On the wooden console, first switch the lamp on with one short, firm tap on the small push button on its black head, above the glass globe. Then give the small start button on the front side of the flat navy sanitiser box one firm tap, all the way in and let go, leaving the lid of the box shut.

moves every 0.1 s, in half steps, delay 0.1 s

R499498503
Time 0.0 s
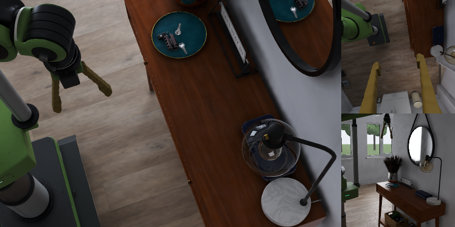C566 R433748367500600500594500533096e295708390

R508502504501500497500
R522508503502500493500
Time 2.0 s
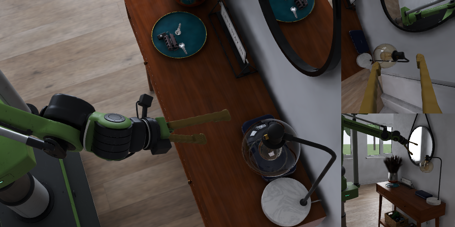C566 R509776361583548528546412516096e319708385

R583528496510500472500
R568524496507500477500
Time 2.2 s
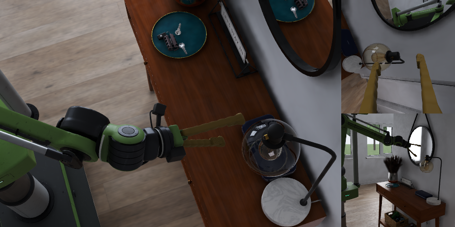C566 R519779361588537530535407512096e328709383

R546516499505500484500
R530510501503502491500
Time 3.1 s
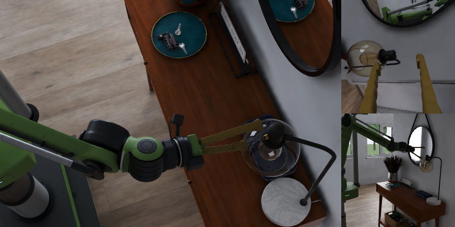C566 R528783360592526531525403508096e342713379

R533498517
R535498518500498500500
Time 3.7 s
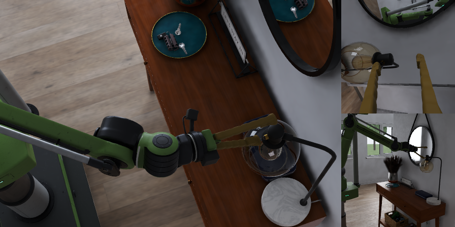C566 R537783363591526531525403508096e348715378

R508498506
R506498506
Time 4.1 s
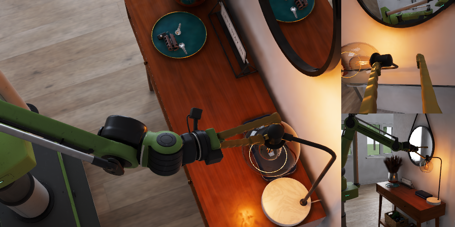C566 R539783363591526531525403508096e350715378

R490498501
R470498493
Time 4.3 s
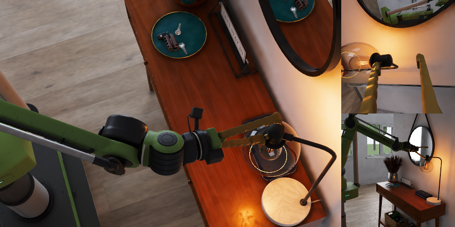C566 R539782364591526531525404508096e350715378

R451498487
R442500483
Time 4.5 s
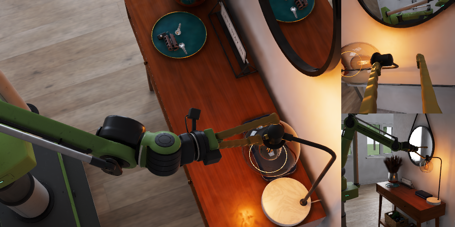C566 R537782363591526531525403508096e348715379

R456500487
R480498496
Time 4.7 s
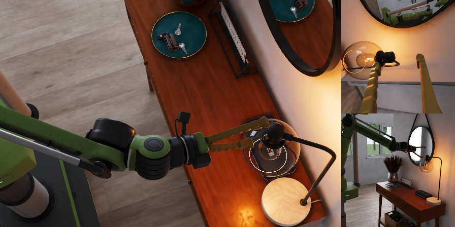C566 R532783361591526531525403508096e343713379

R497498503500500500500
hold
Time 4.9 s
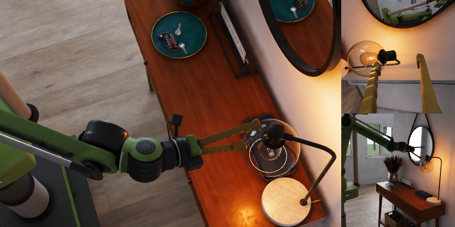C566 R528783360591526531524403508096e341712379

hold
hold
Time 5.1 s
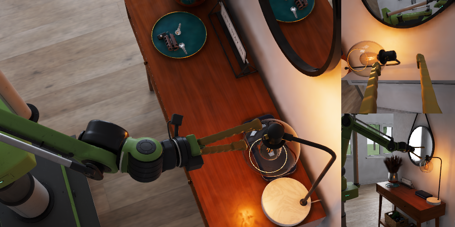C566 R528782360591526531524403508096e341712379

hold
R499498504
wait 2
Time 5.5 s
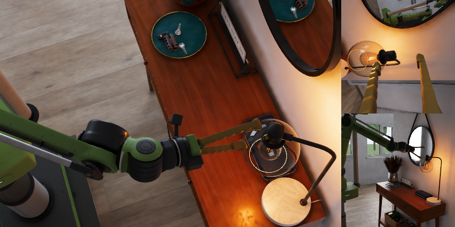C566 R528782360591526531524403508096e341712379

hold
R496510512
R488526521498498501500
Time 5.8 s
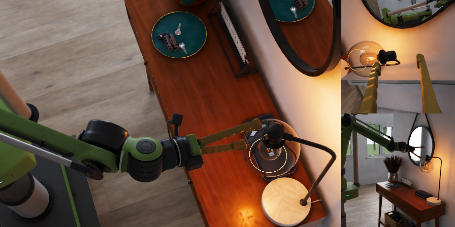C566 R528782360591526531524403508096e341712379

R480552534499496503500
R475574544497496505500
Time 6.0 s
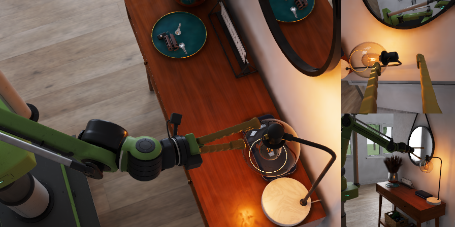C566 R527785362591526532524403509096e341712379

R474588549498494507500
R472592549496494508500
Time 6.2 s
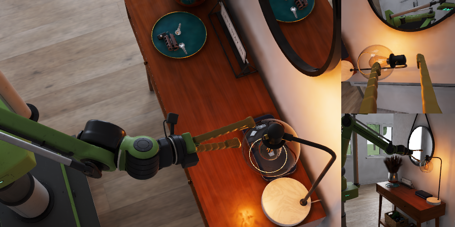C566 R525791365591527533525404509096e342713380

R477596545497494509500
R481600544495494510500
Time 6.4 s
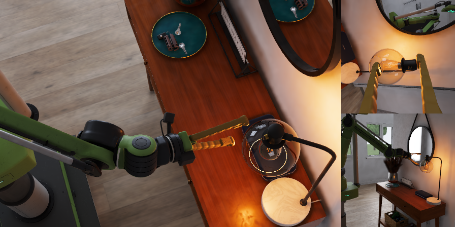C566 R521803371589529534527404511096e345714380

R485602539496494512500
R490602535496494512500
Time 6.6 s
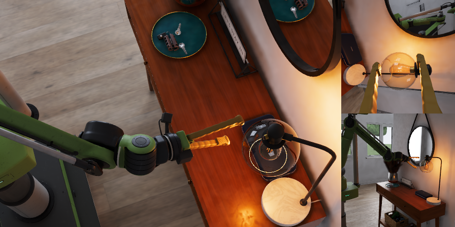C566 R520814375588532536530405513096e350715380

R497604530496496512500
R504606524494498513500
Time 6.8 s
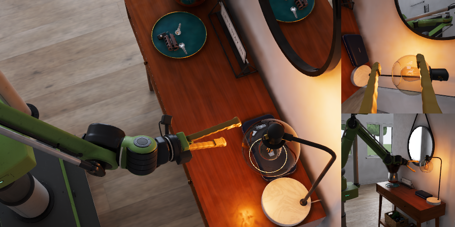C566 R518825379586535537532406514096e355717379

R510606518494498515500
R517606513494500515500
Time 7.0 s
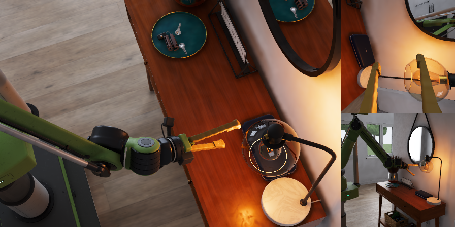C566 R519837381584539537536408516096e363721379

R524606509494502513500
R527604504494502513500
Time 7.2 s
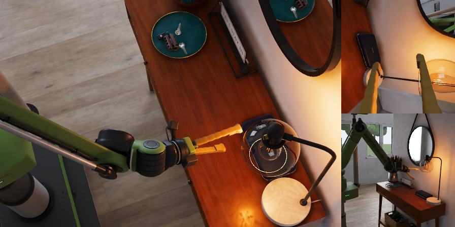C566 R521848382582543536540410517096e371725378

R532602500496502512500
R537602496495504510500
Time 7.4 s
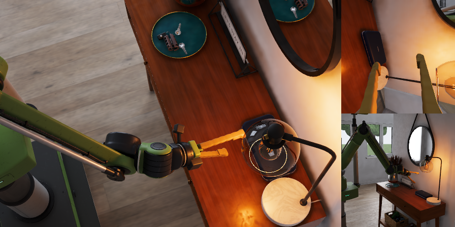C566 R524859383581547535543412519096e380731377

R542600494495506510500
R544596492495506510500
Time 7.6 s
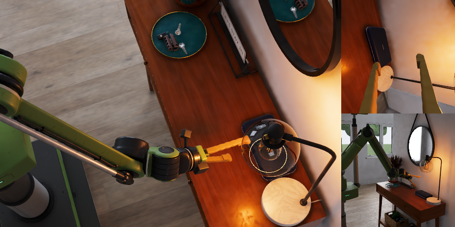C566 R528871382580550533546413519096e388737377

R544594492497504509500
R544590492498504507500
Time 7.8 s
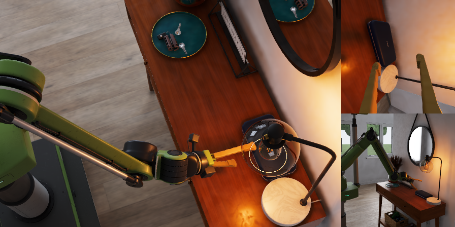C566 R532881381579553531549415519096e396744376

R540576493497504505500
R532560494497504505500
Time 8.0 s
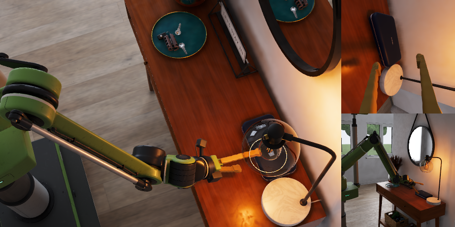C566 R537891380578555529551416519096e403752375

R520540496
R512524498499502503500
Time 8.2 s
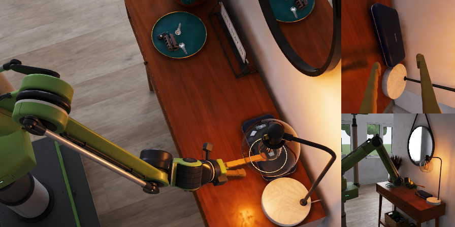C566 R540897379578556528553417519096e407758375

hold
R501500502
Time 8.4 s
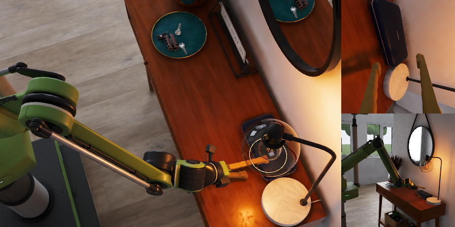C566 R542901378578557527554418519096e409760375

hold
hold
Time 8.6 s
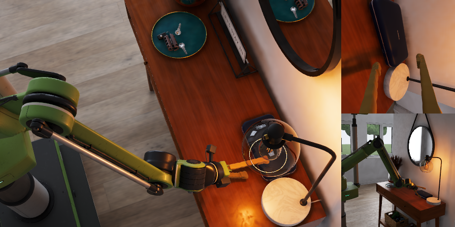C566 R542901378577557527554418519096e409760375

R509512508
R521526512500502500500
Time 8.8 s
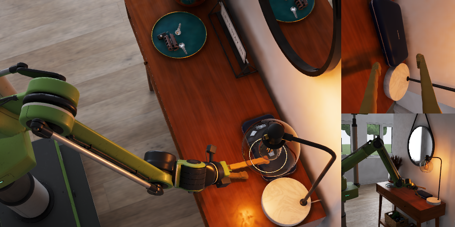C566 R543902378577557527554418519096e409760375

R528530514
R530522513
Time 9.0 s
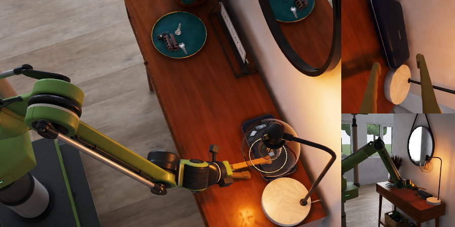C566 R546905380578557527554418518096e411763375

R527512512
R527506512
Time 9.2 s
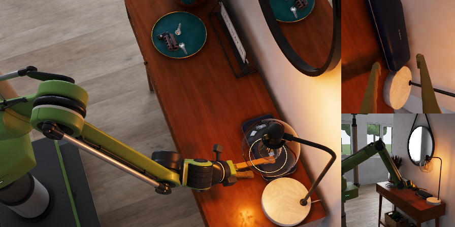C566 R549907381578557527554418518096e414767376

R525500511
R525500511
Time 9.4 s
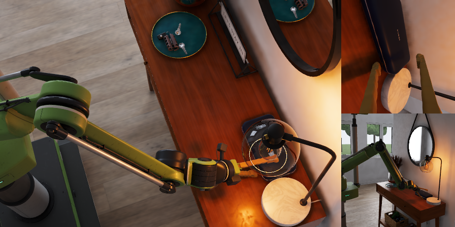C566 R551908382578557526554418518096e415768377

R515498508
R501496504
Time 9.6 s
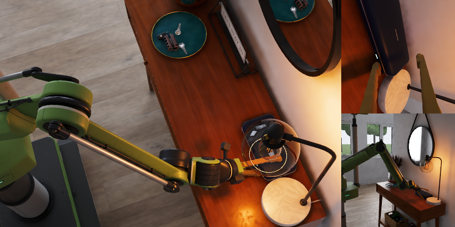C566 R554908383577558526554418519096e416770377

R485498499
R466494492
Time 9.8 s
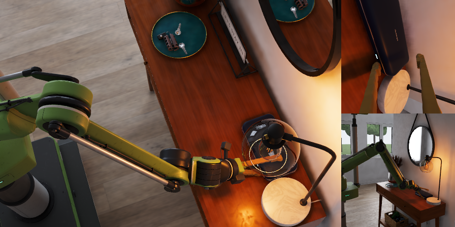C566 R554908383577557526554418519096e416769377

R449480485
R439462480
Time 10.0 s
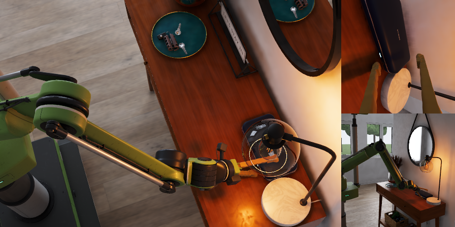C566 R549907381578557526554418518096e415768377

R441438480
R446420484
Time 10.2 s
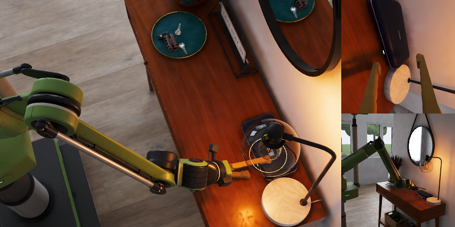C566 R543902379578557526554418518096e411763376

R459420490
R473434494
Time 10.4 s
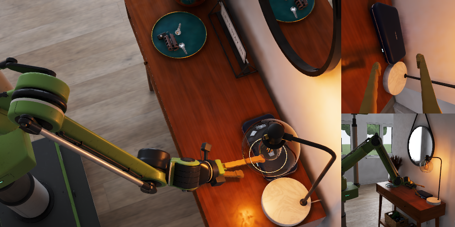C566 R537893377578557526554418518096e405755375

R489462497
R496486501
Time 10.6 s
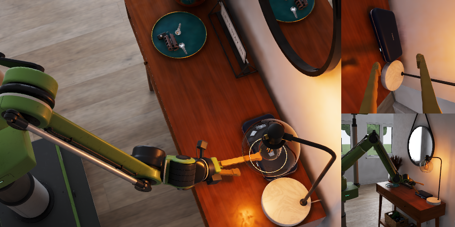C566 R535887376577557526554418518096e400749375

hold
hold
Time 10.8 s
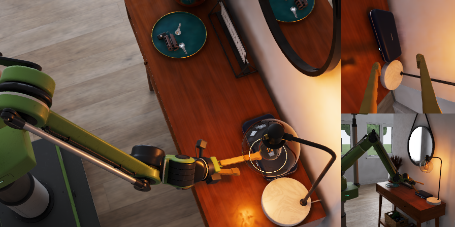C566 R535887376578557526554418518096e399747375

hold
hold
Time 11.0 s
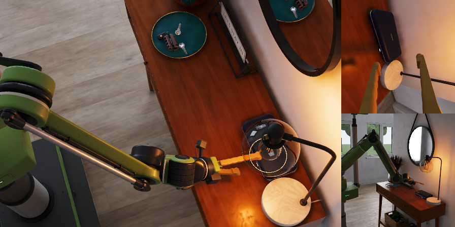C566 R535886376578557526554418518096e399747375

hold
hold
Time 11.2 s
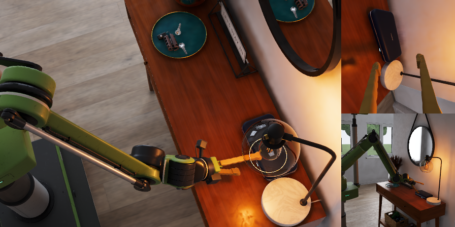C566 R535887376578557526554418518096e399747375

hold
hold
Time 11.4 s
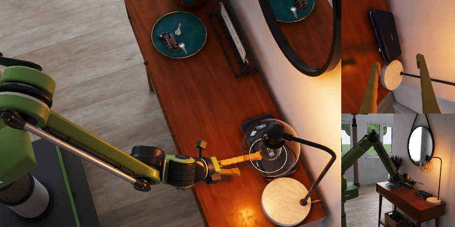C566 R535887376578557526554418518096e399747375

hold
hold
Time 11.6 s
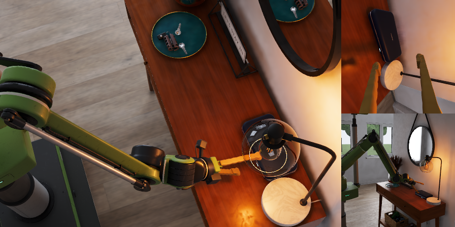C566 R535887376578557526554418518096e399747375

done
